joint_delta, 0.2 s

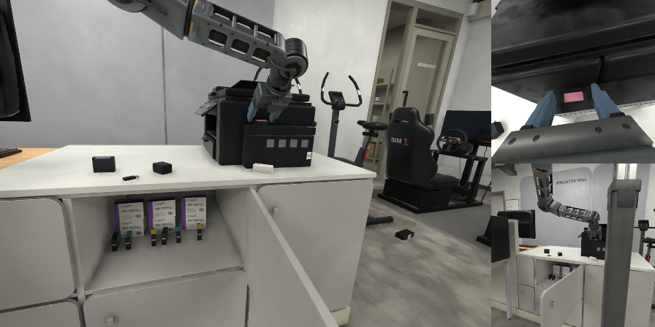R joints -21 65 122 117 -1 -84 78, 735 -282 461, 74 -20 -64, -26 -96 -1, 67. Torso joints 386. Camera 149 156 480, 81 -54 -24, -54 -84 5

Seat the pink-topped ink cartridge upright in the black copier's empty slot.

R496509496547494458504527
